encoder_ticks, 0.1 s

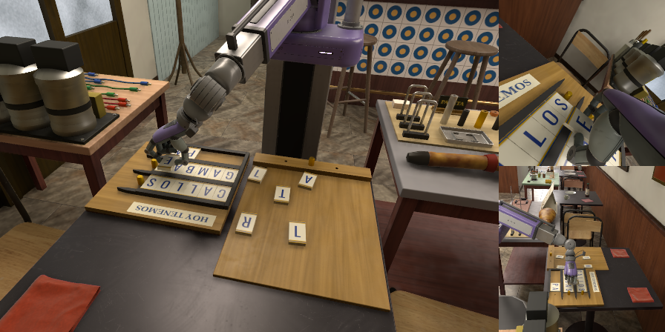R joints 13 71 84 -39 -63 87, 598 -226 55, 0 0 -100, 11 -99 0, 14, tips 17 24 105, 17 73 106, 7 33 76, -8 29 69, -17 31 61. Torso joints 683. Base. Camera 1223 161 545, -80 -21 -57, -28 96 3
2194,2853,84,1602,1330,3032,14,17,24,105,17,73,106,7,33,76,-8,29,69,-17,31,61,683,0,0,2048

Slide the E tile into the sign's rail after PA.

2258,2844,64,1600,1367,2994,0,17,27,104,17,69,105,7,33,76,-8,29,68,-16,31,62,683,0,0,2048
